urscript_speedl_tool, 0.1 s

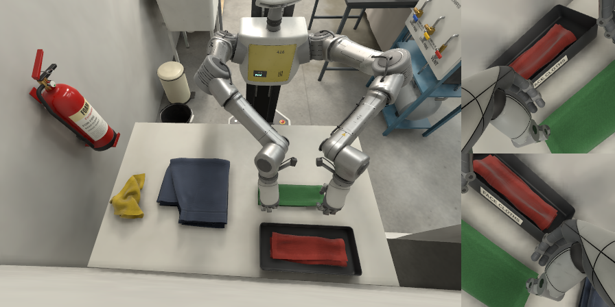R 118 830 264, 1 96 27, 3 27 -96, 30, tips 15 28 134, 25 73 135, 7 74 135, -11 74 131. L 317 830 253, 2 96 27, 18 -27 95, 30, tips 15 -27 134, 25 -74 135, 6 -73 135, -12 -74 132. Base. Camera 919, -4 87 49, 100 4 0

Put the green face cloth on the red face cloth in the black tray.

speedl(in_tool([-0.003, -0.005, -0.019, -0.18, -0.03, 0.00]), a=5) # right
rq_move(181) # right
set_thumb([0.000, 0.000, 0.000]) # right
set_index([0.000, 0.000, 0.000]) # right
set_middle([0.000, 0.000, 0.000]) # right
set_ring([0.000, 0.000, 0.000]) # right
speedl(in_tool([0.005, 0.015, -0.019, 0.21, 0.03, 0.02]), a=5) # left
rq_move(181) # left
set_thumb([0.000, 0.000, 0.000]) # left
set_index([0.000, 0.000, 0.000]) # left
set_middle([0.000, 0.000, 0.000]) # left
set_ring([0.000, 0.000, 0.000]) # left
set_base([0.000, 0.000, 0.00])
